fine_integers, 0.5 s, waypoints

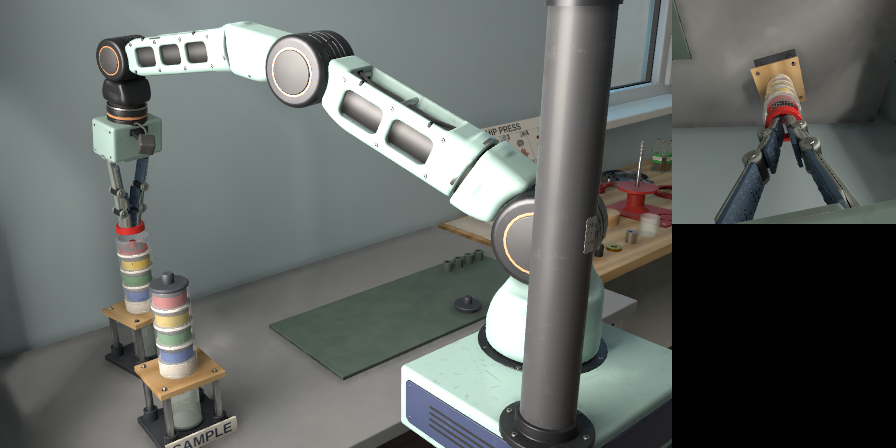R 710 250 1058, 18 4 -98, -25 97 0, 15. Base. Camera -412 620 1436, 76 -55 -34, -60 -80 -3
71027,24990,105765,-3685,29296,288,1469,0,0,0

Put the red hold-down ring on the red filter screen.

71023,24870,103982,-3815,29335,338,1471,10,22,1
